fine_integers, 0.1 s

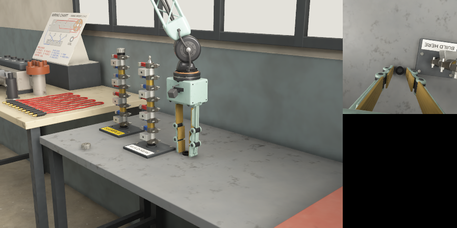R 669 -532 746, 0 0 -100, 2 100 0, 46. Camera -299 -1497 1227, 66 71 -26, 73 -68 -1
66938,-53231,74621,254,31392,-38,4632

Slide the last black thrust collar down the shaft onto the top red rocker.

66896,-53193,74627,256,31384,-47,2256
